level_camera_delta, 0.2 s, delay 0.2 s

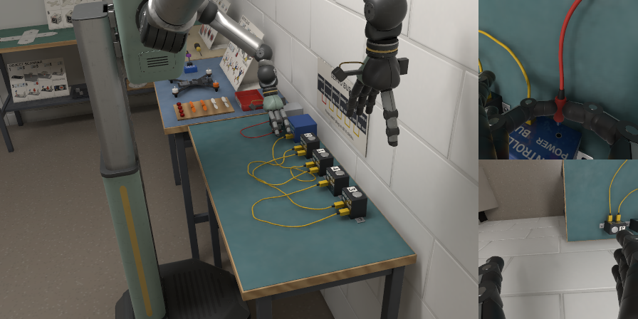R 257 455 915, 0 100 0, -23 0 97, 126, tips 0 -75 145, 23 74 147, 0 74 147, -23 74 147. L 98 865 1696, 12 89 -44, -21 46 86, 4, tips 0 13 128, 23 -78 145, 0 -8 131, -23 -81 144. Base. Camera 888, -3 50 87, 100 6 0

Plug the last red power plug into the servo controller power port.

R500500499 L507506502500500499496t500480486i500500500m500530474r500500500
